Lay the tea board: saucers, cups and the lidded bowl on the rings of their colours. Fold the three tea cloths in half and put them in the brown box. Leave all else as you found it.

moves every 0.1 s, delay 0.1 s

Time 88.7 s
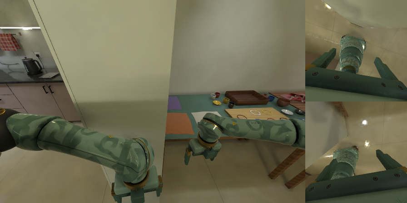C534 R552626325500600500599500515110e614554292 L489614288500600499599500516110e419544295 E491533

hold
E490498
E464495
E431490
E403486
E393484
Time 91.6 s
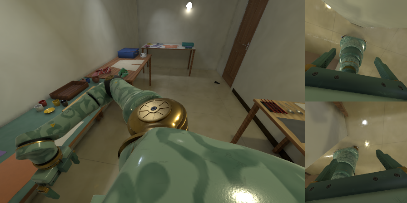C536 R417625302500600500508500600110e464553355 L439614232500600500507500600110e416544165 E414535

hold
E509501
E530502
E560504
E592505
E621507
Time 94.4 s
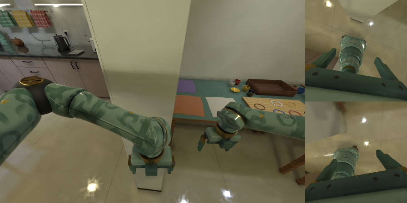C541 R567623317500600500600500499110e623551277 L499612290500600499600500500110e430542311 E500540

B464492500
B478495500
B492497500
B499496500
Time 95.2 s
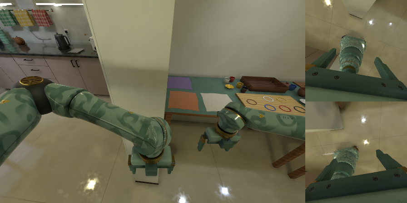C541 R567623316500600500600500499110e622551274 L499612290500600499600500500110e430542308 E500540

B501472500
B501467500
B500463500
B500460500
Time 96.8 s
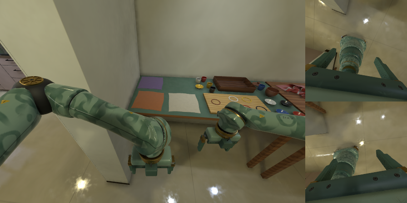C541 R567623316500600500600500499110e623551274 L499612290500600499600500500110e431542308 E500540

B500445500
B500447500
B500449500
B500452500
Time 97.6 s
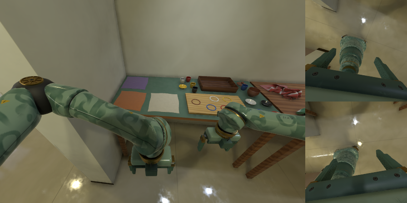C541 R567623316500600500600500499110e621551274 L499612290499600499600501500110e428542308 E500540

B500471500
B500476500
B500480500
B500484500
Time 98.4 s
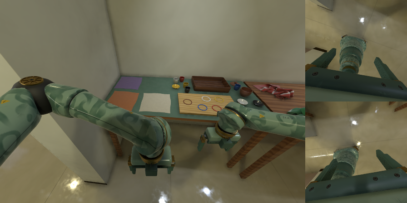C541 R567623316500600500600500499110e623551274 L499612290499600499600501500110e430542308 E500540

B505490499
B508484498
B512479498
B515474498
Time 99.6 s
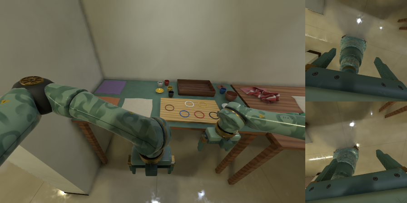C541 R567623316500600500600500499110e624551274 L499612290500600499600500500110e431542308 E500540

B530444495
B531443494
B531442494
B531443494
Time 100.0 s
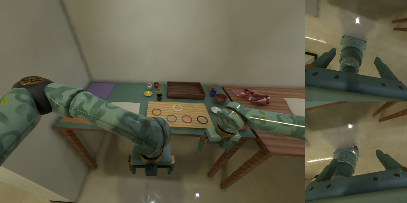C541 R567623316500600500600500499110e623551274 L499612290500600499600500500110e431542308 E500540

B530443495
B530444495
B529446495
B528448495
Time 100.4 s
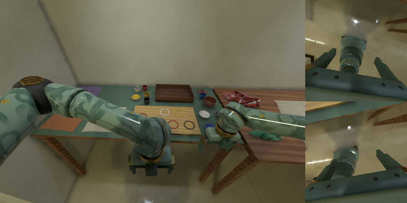C541 R567623316500600500600500499110e620551273 L499612290500600499600500500110e428542306 E500540

B526451495
B525454496
B523458496
B521462496
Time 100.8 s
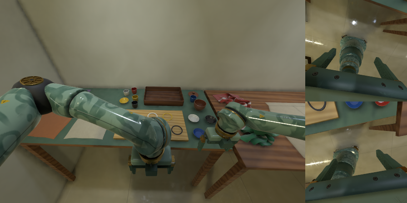C541 R567623316500600500600500499110e621551273 L499612290499600499600501500110e428542307 E500540

B518466496
B516470497
B513475498
B510481498
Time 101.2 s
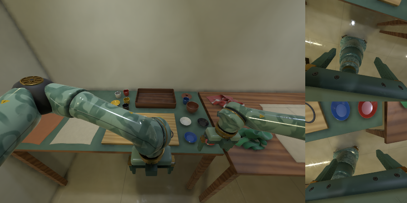C541 R567623316500600500600500499110e623551274 L499612290499600499600501500110e430542308 E500540

B508486499
B505491499
hold
hold
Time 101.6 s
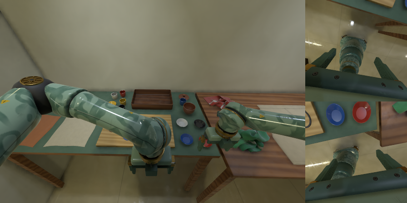C541 R567623316500600500600500499110e623551274 L499612290499600499600501500110e430542308 E500540

hold
hold
hold
hold
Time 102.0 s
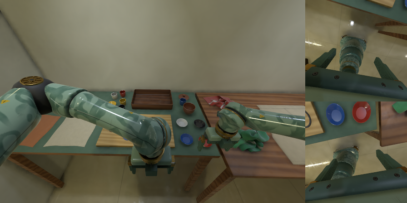C541 R567623316500600500600500499110e623551274 L499612290500600499600500500110e431542308 E500540

hold
L498500500
L491500503
L482500506
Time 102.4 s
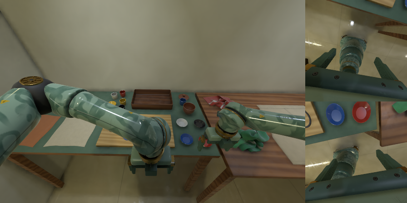C541 R567623316500600500600500499110e623551274 L498612290500600499600500500110e430542308 E500540

L471501510
L462502512
L455502514
L452502516e449504480
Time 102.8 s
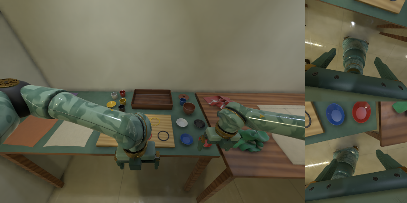C541 R567623316500600500600500499110e623551274 L488612294500600499600500500110e418542306 E500540

L450502517e450504476
L449502517e451504472
L449502517
L450502517
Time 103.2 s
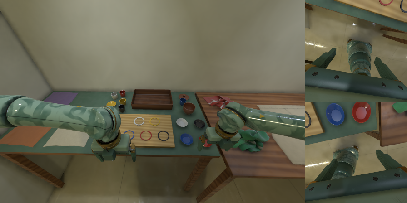C541 R567623316500600500600500499110e623551274 L465613302500600499600500500110e397544296 E500540

L450502517
L449502517
L449502517501500501500
L449502517
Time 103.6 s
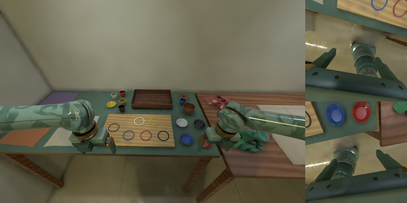C541 R567623316500600500600500499110e623551274 L444614309500600499600500500110e381544282 E500540

L450502517
L450502517
L452502517
L455502516
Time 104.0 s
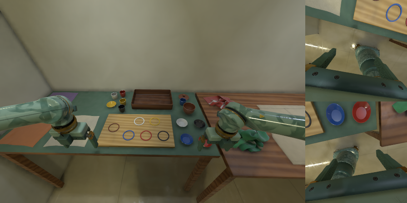C541 R567623316500600500600500499110e623551274 L423615316500600500600500499110e372544270 E500540

L460502513
L464501511
L470500510
L475500509
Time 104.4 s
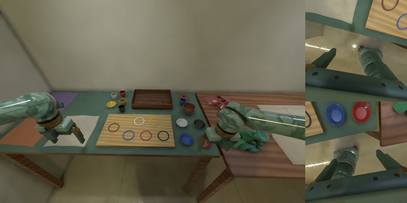C541 R567623316500600500600500499110e623551274 L407616322500600500600500500110e369544264 E500540

L481501507
L486501504
L493500502
L498499500500501500500
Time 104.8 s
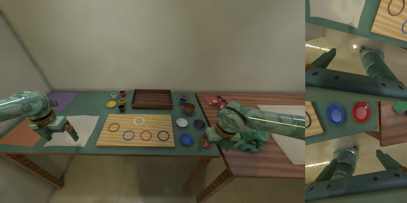C541 R567623316500600500600500499110e623551274 L400617325500600500600500500110e368545262 E500540

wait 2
L500500500
hold
E500509
E500533
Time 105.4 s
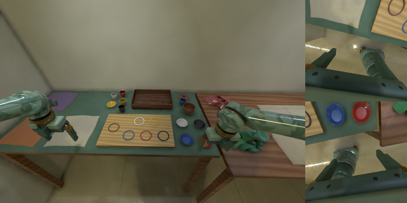C541 R567623316500600500600500499110e623551274 L399616325500600500600500499110e368545262 E500540

E500565
E500592
E500600
E500584
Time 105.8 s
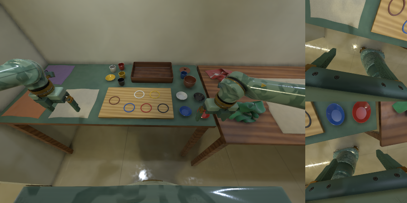C556 R567618320500600500600500499110e623546278 L399612328500600500600500499110e368540266 E500555

E500553
hold
hold
hold
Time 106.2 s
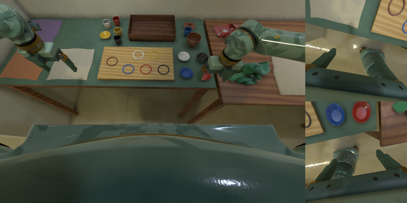C569 R567615325500600500600500499110e623543283 L399608333500600500600500499110e368536270 E500568

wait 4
L500499500
R500499500e501502500 Le499501499
Re501504500 Le499503499
Re502505500 L500499499e498506498
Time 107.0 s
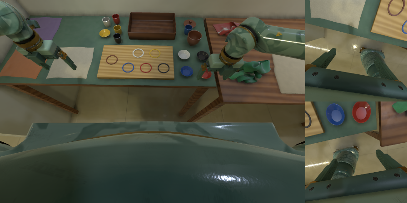C569 R567614325500600500600500499110e623542283 L399607333500600500600500499110e368535270 E500569

Re502505501 Le498507498
R500499499e503507501 Le498509499
Re503508501 Le498510499
Re503510501 Le498512498
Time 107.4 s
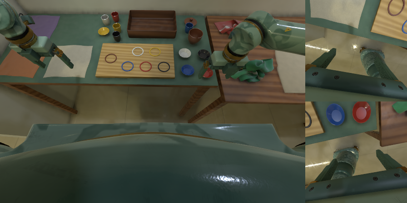C569 R567608323500600500600500499110e624539281 L399602331500600500600500499110e367533268 E500569

R500499500e503511501 Le498513498
Re503511501 Le498514499
Re503511502 Le498514499
Re503512502 L500499499e498516499
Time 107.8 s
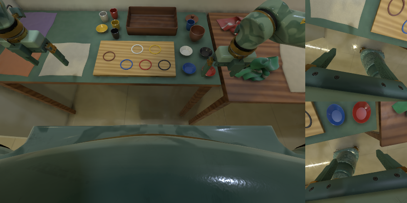C569 R567602321500600501600500499110e625538280 L399596329500600500600500499110e366532265 E500569

R500499500e503513502 Le498516500
Re503512503 Le498516500
Re502514503 Le498517501
Re502513503 Le498516501
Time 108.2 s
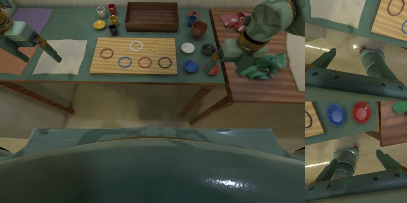C569 R567593318500600501600500499110e627534278 L399587326500600500600500499110e365530262 E500569

Re502512503 Le499516502
Re502512503 Le499516502
R499499500e502512504 Le499515502
Re502513504 L500500500500499500500e499516503
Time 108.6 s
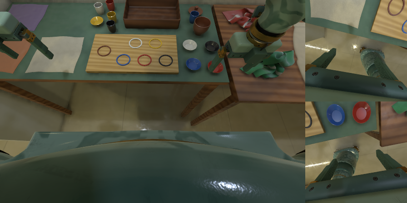C569 R567584315501600500600499499110e628530275 L399578323500600500600500499110e365528259 E500569

Re501513504 Le498517503
Re501512504 Le499514503
Re501511504 L500500499e499513503
Re501511504 Le499514504
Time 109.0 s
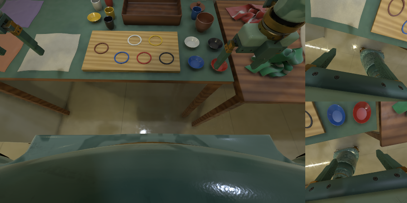C569 R567576311501600500600499499110e628528273 L399570319500600500600500500110e364526257 E500569

Re501511504 Le499515505
R500500500e502512504 Le499515505
Re501513505 Le500515505
Re501512505 L500501500e500513505
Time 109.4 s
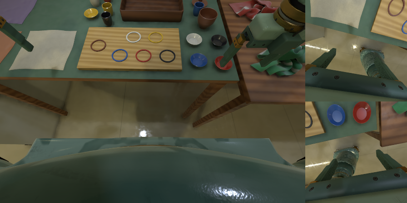C569 R567569308501600501600499499110e628525271 L399562316500600500600500500110e364525255 E500569

R500500500e500508504 Le500509504
Re500505503 Le499507503
L500500499
hold
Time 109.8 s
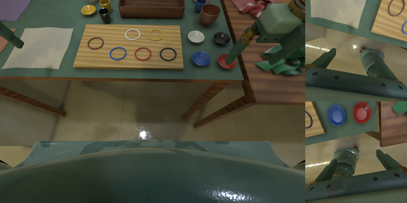C569 R567564305501600501600499499110e629523270 L399557313500600500600500500110e364524254 E500569

hold
hold
hold
E500499
R500501500500500501500 E500483
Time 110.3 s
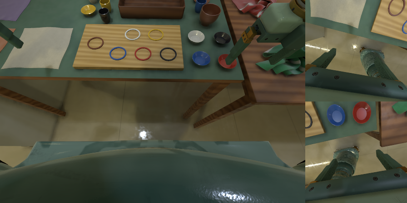C569 R567564305501600500600499499110e629523271 L399557313500600500600500500110e364524254 E500569

E500455
R500500499 E500425
E500407
E500410
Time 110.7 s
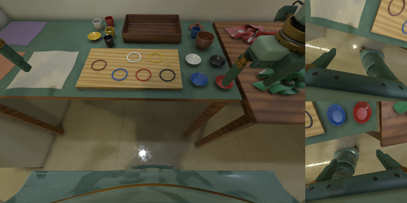C559 R567567301500600500600500499110e629526266 L399560310500600500600500499110e364527250 E500558

E500436
hold
hold
hold
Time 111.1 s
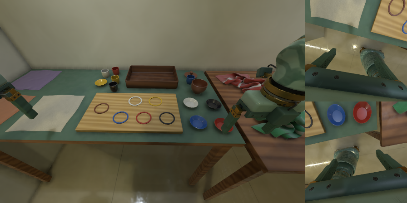C543 R567572297500600500600500499110e629531262 L399565306500600500600500499110e364532246 E500543

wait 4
B501500500
B504500500
B507500500
B509500500
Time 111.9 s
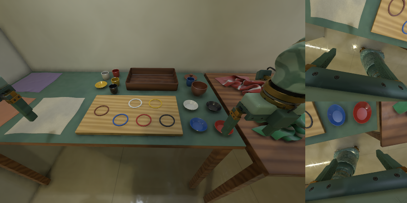C543 R567572297500600500600500499110e629531262 L399565306500600500600500499110e364532247 E500542

B512500500
B515500500
B518500500
B520500500
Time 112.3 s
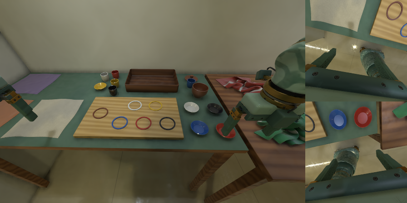C543 R567572297500600500600500499110e629531262 L399565306500600500600500499110e364532247 E500542

B522500500
B524500500
B525500500
B526500500
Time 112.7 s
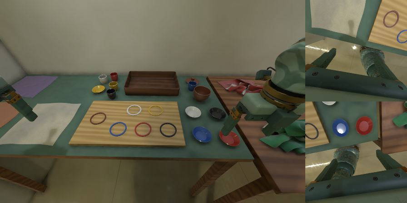C543 R567572297500600500600500499110e629531262 L399565306500600500600500499110e364532247 E500542

B528500500
B529500500
B529500500
B528500501
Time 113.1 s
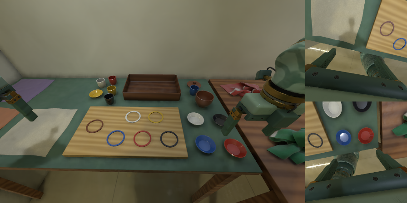C543 R567572297500600500600500499110e629531262 L399565306500600500600500499110e364532246 E500542

B528500501
B528500500
B527500500
B525500500
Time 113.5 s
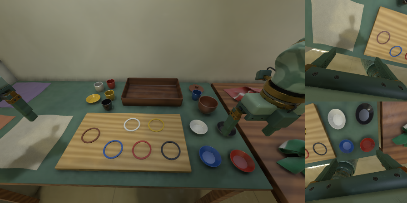C543 R567572297500600500600500499110e629531262 L399565306500600500600500499110e364532246 E500542

B523500500
B522500500
B520500500
B517500500
